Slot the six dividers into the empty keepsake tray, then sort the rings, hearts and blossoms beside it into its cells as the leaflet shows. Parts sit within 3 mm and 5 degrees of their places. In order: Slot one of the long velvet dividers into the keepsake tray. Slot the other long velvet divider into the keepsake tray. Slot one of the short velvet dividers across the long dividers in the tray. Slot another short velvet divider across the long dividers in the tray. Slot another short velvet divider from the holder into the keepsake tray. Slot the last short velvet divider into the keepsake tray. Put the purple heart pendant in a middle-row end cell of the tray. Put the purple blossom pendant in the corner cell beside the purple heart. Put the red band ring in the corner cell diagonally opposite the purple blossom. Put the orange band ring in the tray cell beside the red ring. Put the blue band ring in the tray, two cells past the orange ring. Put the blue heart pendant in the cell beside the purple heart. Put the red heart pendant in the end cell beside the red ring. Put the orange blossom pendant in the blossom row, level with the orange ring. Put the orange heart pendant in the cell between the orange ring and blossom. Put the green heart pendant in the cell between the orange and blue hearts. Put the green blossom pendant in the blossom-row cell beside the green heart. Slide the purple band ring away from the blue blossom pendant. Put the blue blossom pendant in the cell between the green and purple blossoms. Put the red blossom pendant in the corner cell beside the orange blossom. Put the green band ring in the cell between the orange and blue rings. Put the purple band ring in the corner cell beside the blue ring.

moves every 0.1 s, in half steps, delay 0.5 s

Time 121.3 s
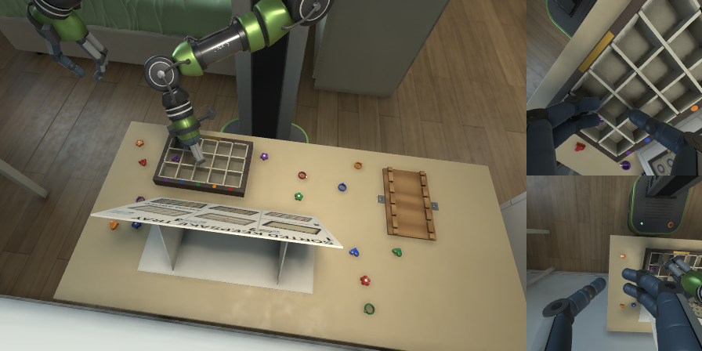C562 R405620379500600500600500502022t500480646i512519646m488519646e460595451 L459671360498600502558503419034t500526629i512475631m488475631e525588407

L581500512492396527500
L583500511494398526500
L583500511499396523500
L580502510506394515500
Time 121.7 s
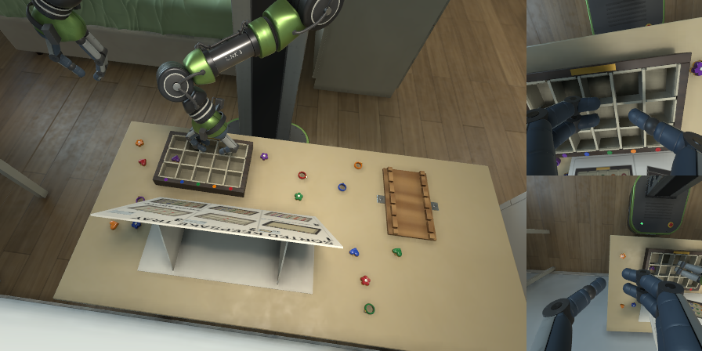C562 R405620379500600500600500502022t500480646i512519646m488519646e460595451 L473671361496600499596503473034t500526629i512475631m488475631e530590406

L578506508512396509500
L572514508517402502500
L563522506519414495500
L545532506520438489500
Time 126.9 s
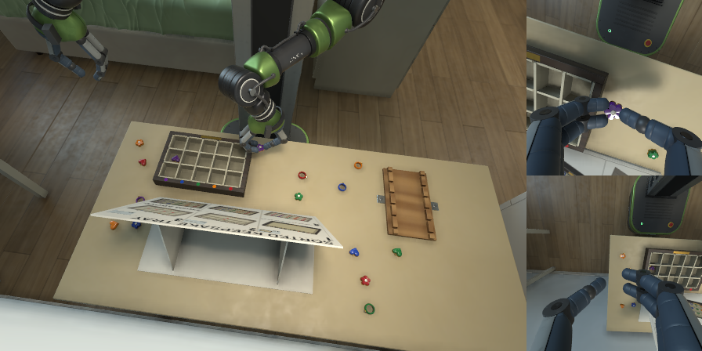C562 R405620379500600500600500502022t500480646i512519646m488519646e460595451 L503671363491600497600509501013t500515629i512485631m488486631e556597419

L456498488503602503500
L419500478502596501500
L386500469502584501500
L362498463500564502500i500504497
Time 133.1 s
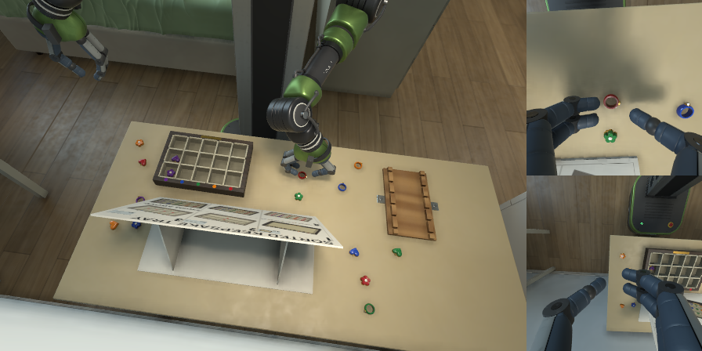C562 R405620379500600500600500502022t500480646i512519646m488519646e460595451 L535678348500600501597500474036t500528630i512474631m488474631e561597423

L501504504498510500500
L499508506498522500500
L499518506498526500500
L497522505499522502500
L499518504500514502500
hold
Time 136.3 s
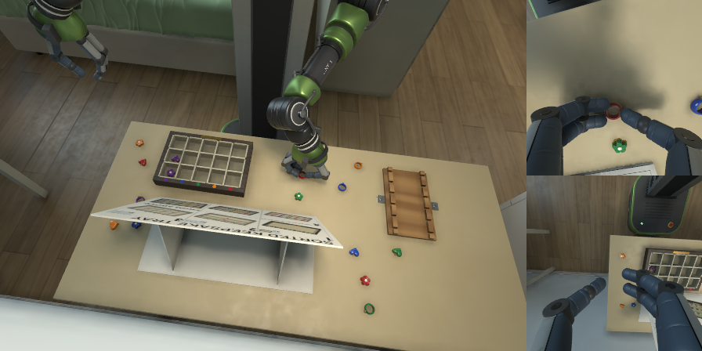C562 R405620379500600500600500502022t500480646i512519646m488519646e460595451 L534682349500600499590499457014t500516629i512486631m488484631e562597425

L395468535498606500500i500504498
L394454537498604500500
L390454538498586500500
L389466536498562500500t500495498
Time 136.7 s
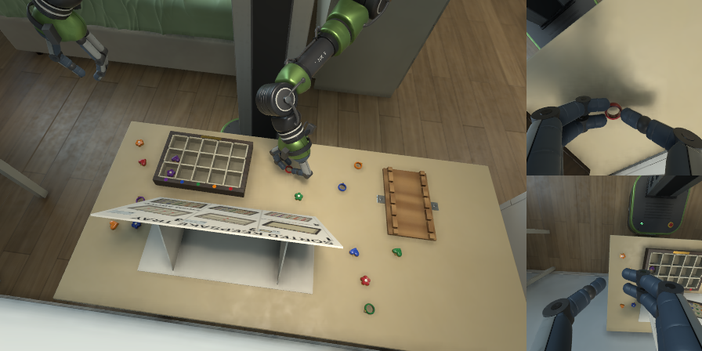C562 R405620379500600500600500502022t500480646i512519646m488519646e460595451 L523680353501600498566498425014t500516629i512486631m488484631e565597427

L410490529500536502500
L439510521
L470514511500506502500
hold
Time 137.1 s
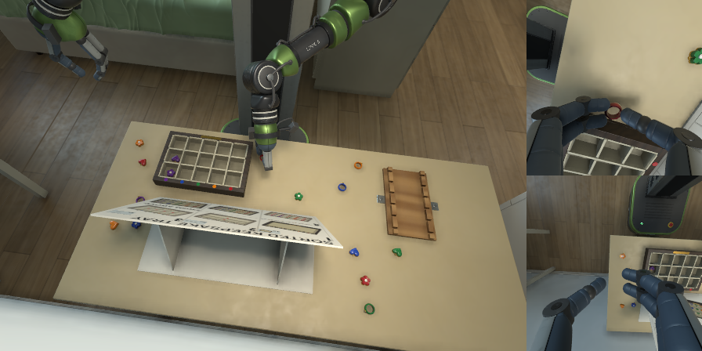C562 R405620379500600500600500502022t500480646i512519646m488519646e460595451 L504674359501600496509496400014t500516629i512486631m488484631e568596429

L499502502
hold
hold
hold
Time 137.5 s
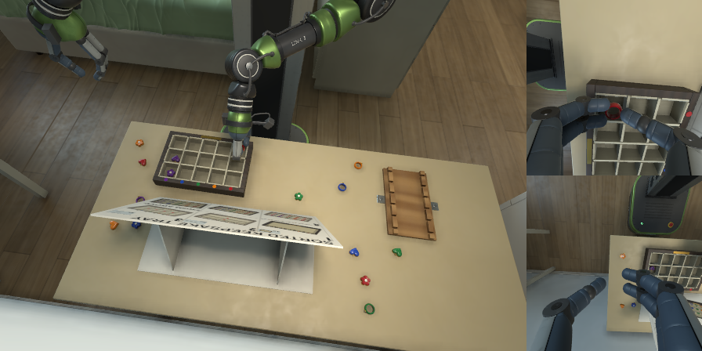C562 R405620379500600500600500502022t500480646i512519646m488519646e460595451 L489672364500600496487496401014t500516630i512486631m488484631e565597425

hold
L498502500502500501500
L496506501
L496508501
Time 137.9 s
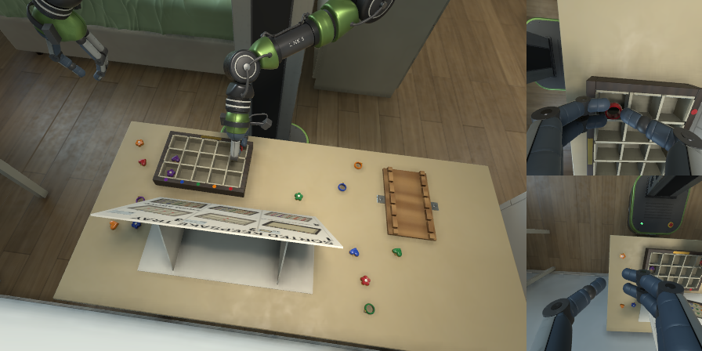C562 R405620379500600500600500502022t500480646i512519646m488519646e460595451 L488673364500600495486495401014t500516630i512486631m488484631e564597425

L498510500
hold
hold
L502500501
hold
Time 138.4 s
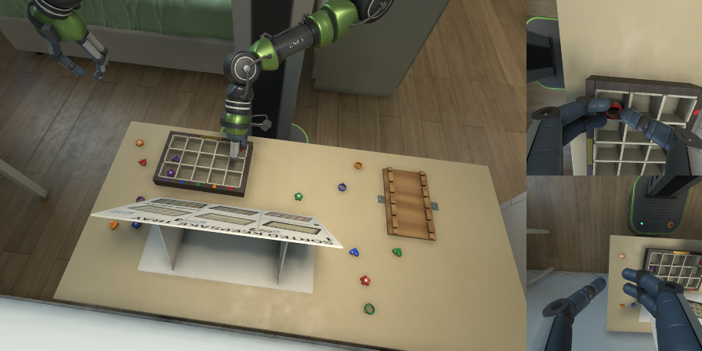C562 R405620379500600500600500502022t500480646i512519646m488519646e460595451 L488674364499600497486497401014t500516630i512486631m488484631e564597424

hold
Lt500497499i500502499m500501500
Lt500501500i500501500m500501500
Lt500502500i500498500m500498500
Lt500503500i500497500m500497500
Lt500506500i500492500m500493500
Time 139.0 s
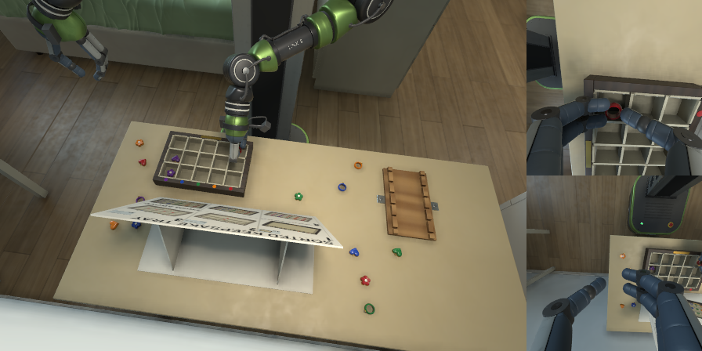C562 R405620379500600500600500502022t500480646i512519646m488519646e460595451 L488675364499600497486497401014t500516630i512486631m488484631e563597424

Lt500509500i500489500m500491500
hold
hold
hold
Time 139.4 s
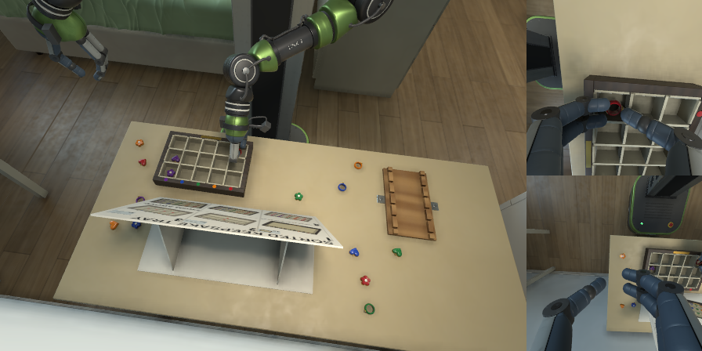C562 R405620379500600500600500502022t500480646i512519646m488519646e460595451 L488675364499600497486497401016t500517630i512486631m488484631e563597424

hold
L509492502500494500500
L521480501500484500500
L547474499500466500500
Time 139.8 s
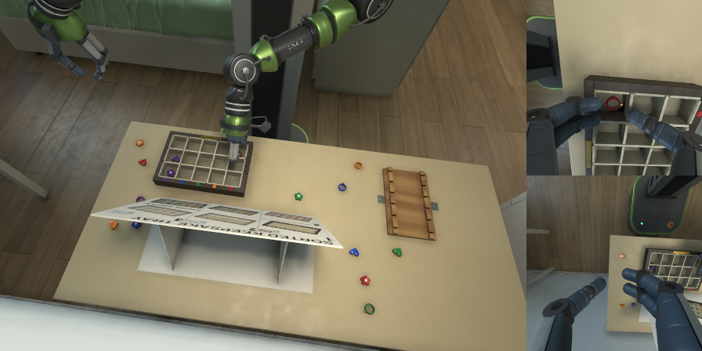C562 R405620379500600500600500502022t500480646i512519646m488519646e460595451 L488675364499600497486497401033t500526630i512476631m488475631e563597424

L579476496500444500500
L610486495502422500500
L630494494502408500500
L638498494502400500500
L642498493500396500500
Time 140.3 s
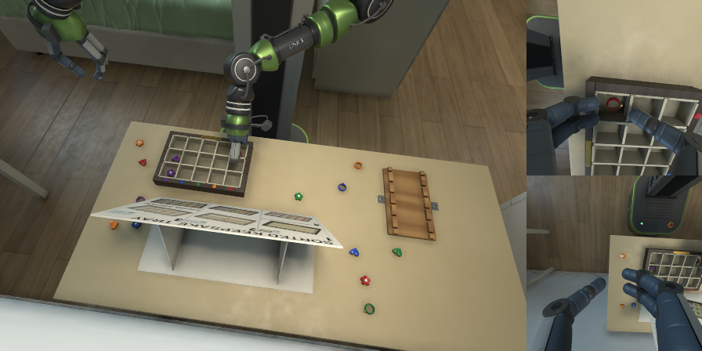C562 R405620379500600500600500502022t500480646i512519646m488519646e460595451 L489674364499600497490497401036t500527630i512474631m488474631e564597425

L644498493500396500500
L644500493501396498500
L645500495501396498500
L645500495501394498500
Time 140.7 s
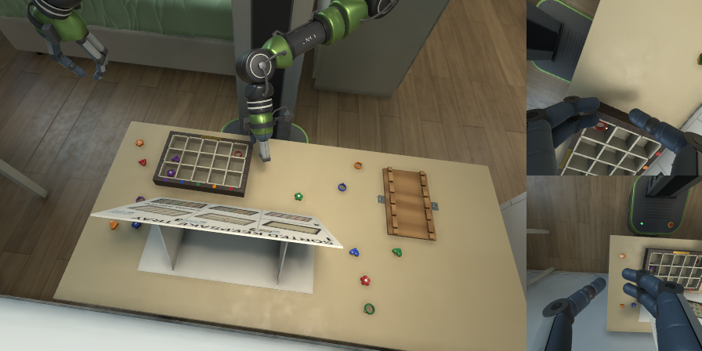C562 R405620379500600500600500502022t500480646i512519646m488519646e460595451 L506671363500600498531498405036t500527630i512474631m488474631e569596429

L645500495500394500500
L644502493500396500500
L638508492500402500500
L626518493501410498500
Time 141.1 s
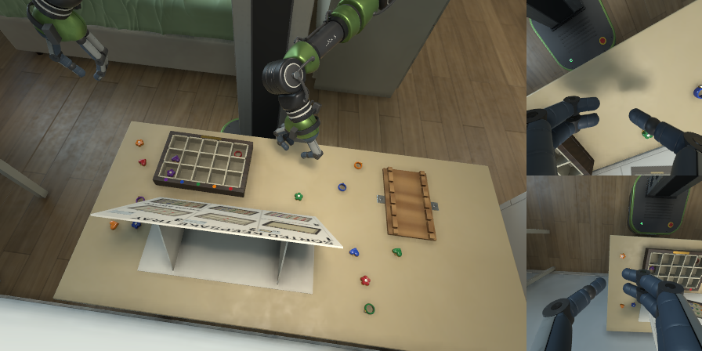C562 R405620379500600500600500502022t500480646i512519646m488519646e460595451 L531671361500600499582499442036t500527630i512474631m488474631e572595436

L598530495501428498500
L561538498501454498500
L531534499500478498500
R500500502 L511522502
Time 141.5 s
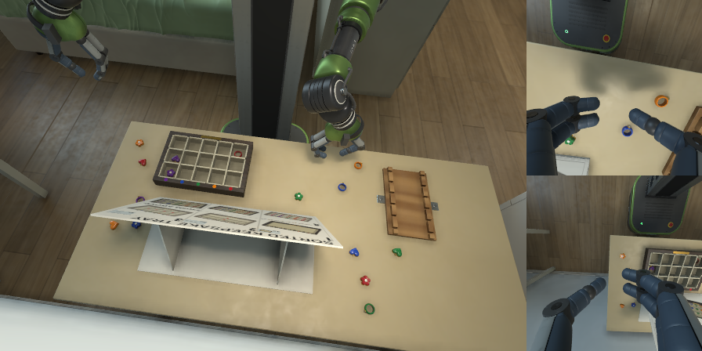C562 R405620379500600500600500502022t500480646i512519646m488519646e460595451 L557671360499600499600501503036t500527630i512474631m488474631e566595439

L502508501
hold
hold
hold
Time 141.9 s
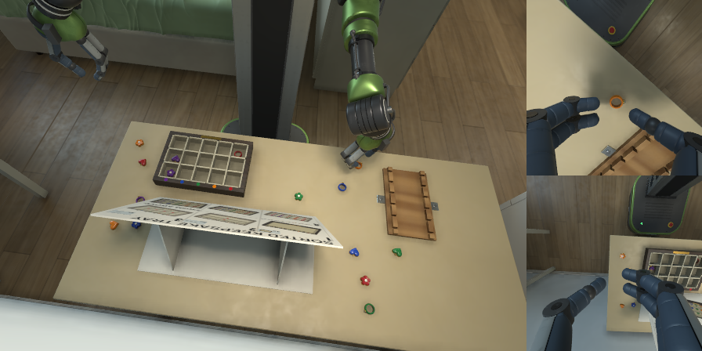C562 R405620379500600500600500502022t500480646i512519646m488519646e460595451 L575675359499600500588501548036t500527630i512474631m488474631e561596433

hold
hold
L500508500500494500500t500495500i500505500m500506500
L498516500500490500500
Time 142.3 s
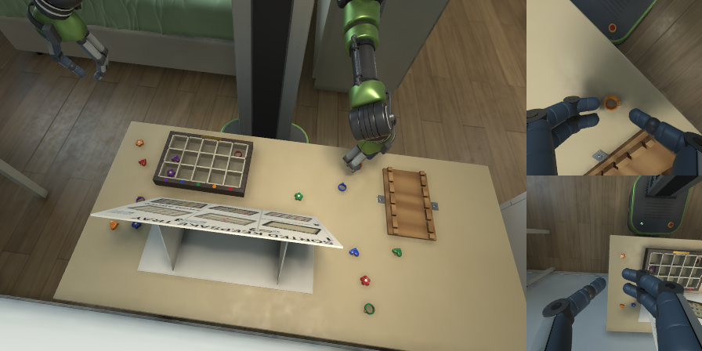C562 R405620379500600500600500502022t500480646i512519646m488519646e460595451 L576678359500600500586500550036t500527630i512474631m488474631e561596432

L498522500t500495500i500505500
L498520500500494500500t500495500i500505500m500506500
L500514500t500495500i500505500m500506500
L500508500t500495500i500505500m500506500
Lt500495500i500505500m500506500
Lt500495500i500505500m500506500
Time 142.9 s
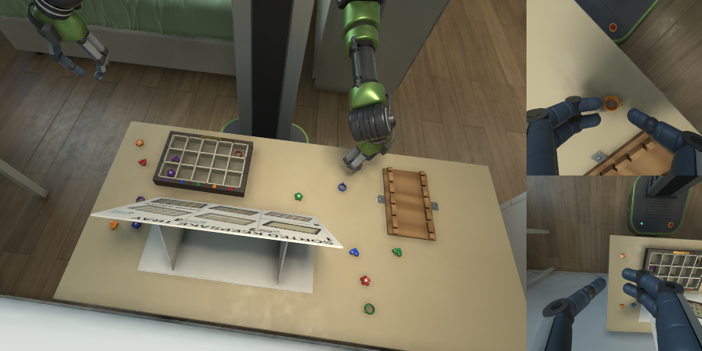C562 R405620379500600500600500502022t500480646i512519646m488519646e460595451 L576680358500600500585500553029t500524630i512477631m488478631e561596431

Lt500500499i500500499m500506499
Lt500501500i500500499m500507499
Lm500507499
Lm500506499
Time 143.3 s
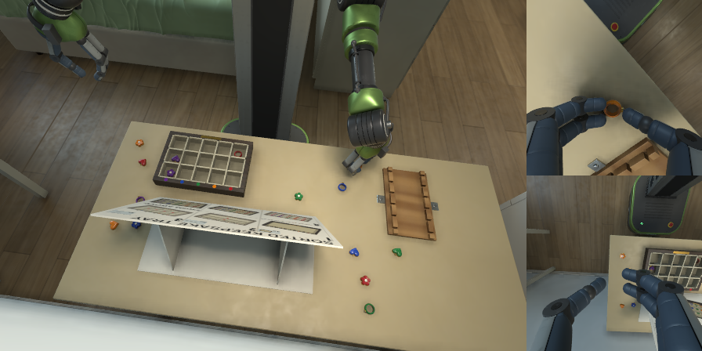C562 R405620379500600500600500502022t500480646i512519646m488519646e460595451 L576683358500600500584500555018t500518630i512483631m488484631e561597429

Lt500499500i500501500m500501499
Lt500496498i500503499m500501498
Lm500501498
Li500504498m500502498
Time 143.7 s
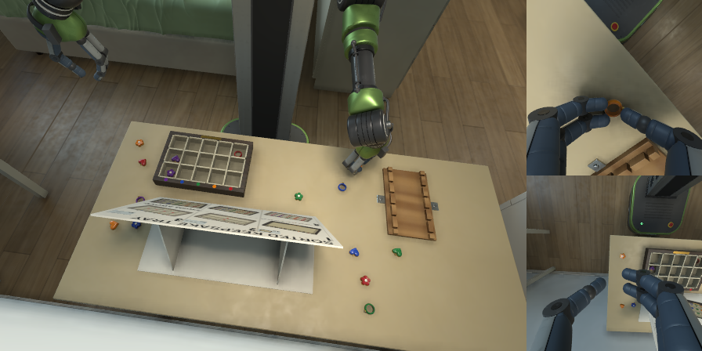C562 R405620379500600500600500502022t500480646i512519646m488519646e460595451 L576683358500600500584500555014t500517629i512483631m488489632e561597429

Lm500502499
hold
L501500504
Lt500497499
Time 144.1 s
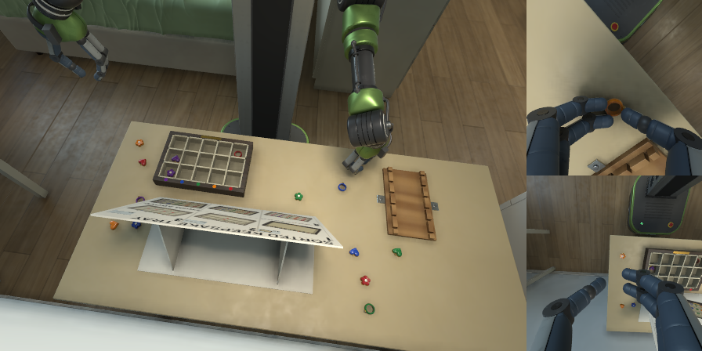C562 R405620379500600500600500502022t500480646i512519646m488519646e460595451 L576683358500600500584500555012t500517629i512483631m488492631e561597429

hold
hold
Lt500498499i500503499m500501500
Lt500499500i500501500
Lt500501500i500499500m500499500
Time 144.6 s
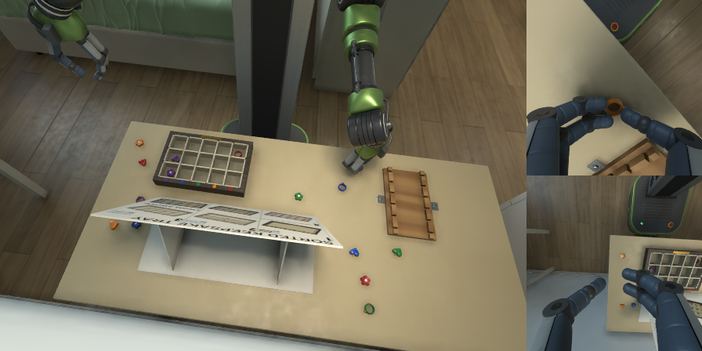C562 R405620379500600500600500502022t500480646i512519646m488519646e460595451 L576683358500600500584500555012t500516629i512483631m488492630e561597429

Lt500503500i500498500m500498500
Lt500504500i500496500m500496500
Lt500505500i500495500m500495500
Lt500511500i500490500m500483500
Lt500507500i500494499m500485500
